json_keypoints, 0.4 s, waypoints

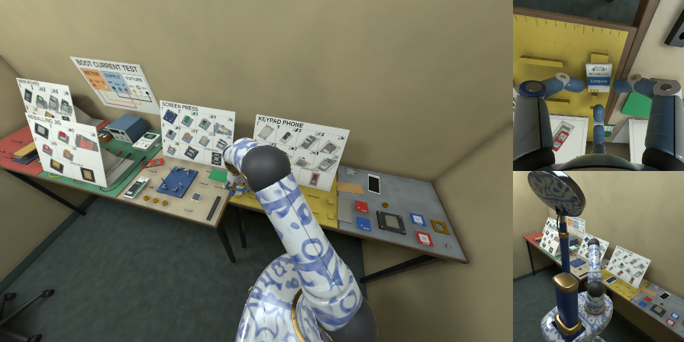R 464 382 21, 13 2 -99, 38 92 7, 45, tips 0 -30 133, 26 15 132, -26 15 132. Base. Camera 15 172 726, 62 17 -77, 27 -96 0
{"arm": {"points": [448.1, 379.9, 140.2, 451.9, 351.9, 19.2, 476.7, 411.6, 23.5], "thumb": [0.0, -30.4, 132.6], "index": [26.1, 15.4, 132.3], "middle": [-26.1, 15.5, 132.3]}, "base": [0.0, 0.0, 0.000]}

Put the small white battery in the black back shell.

{"arm": {"points": [448.0, 380.2, 130.7, 452.0, 352.5, 9.7, 476.6, 411.8, 14.0], "thumb": [0.0, -30.5, 132.9], "index": [26.2, 15.5, 132.2], "middle": [-26.1, 15.5, 132.1]}}
